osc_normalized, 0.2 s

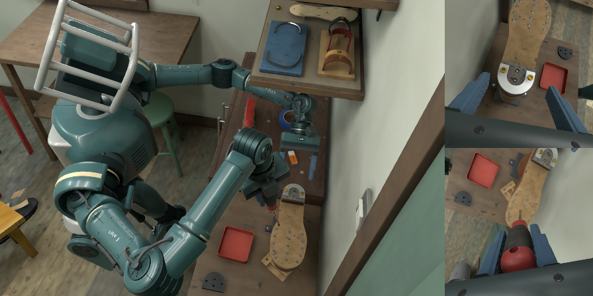R 468 -214 417, 24 8 -97, 87 43 25, 32. L 575 -24 258, -9 -69 -72, -99 13 0, 79. Base. Camera 367 -731 1186, -1 65 -76, 100 2 0

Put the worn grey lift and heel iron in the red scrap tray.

[-0.156, -0.182, 0.024, 0.165, -0.025, -0.437, 1.00, 0.027, -0.006, -0.007, -0.017, -0.001, -0.074, -0.44, 0.000, 0.000, 0.000]
